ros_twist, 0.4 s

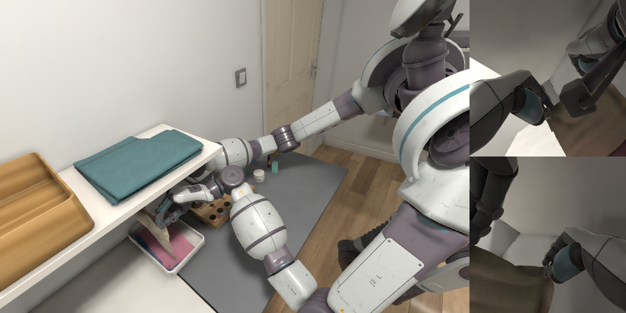R 908 184 227, 59 59 -55, 39 39 84, 0, tips 21 49 152, 29 67 154, 6 67 153. L 744 235 207, 52 53 -68, -48 -48 -74, 0, tips 21 -53 151, 30 -67 154, 6 -68 154. Base. Camera 356 604 755, 27 -78 -57, -96 -27 -9

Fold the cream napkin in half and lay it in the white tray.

right_twist: {linear: {x: 0.003, y: 0.012, z: 0.063}, angular: {x: 0.22, y: -0.20, z: 0.00}}
right_gripper: {position: 0.000}
right_thumb: {thumb_x: 0.000, thumb_y: 0.000, thumb_z: 0.000}
right_index: {index_x: 0.000, index_y: 0.000, index_z: 0.000}
right_middle: {middle_x: 0.000, middle_y: 0.000, middle_z: 0.000}
left_twist: {linear: {x: 0.007, y: 0.015, z: 0.072}, angular: {x: 0.20, y: -0.21, z: 0.00}}
left_gripper: {position: 0.000}
left_thumb: {thumb_x: 0.000, thumb_y: 0.000, thumb_z: 0.000}
left_index: {index_x: 0.000, index_y: 0.000, index_z: 0.000}
left_middle: {middle_x: 0.000, middle_y: 0.000, middle_z: 0.000}
cmd_vel: {linear: {x: 0.000, y: 0.000}, angular: {z: 0.000}}
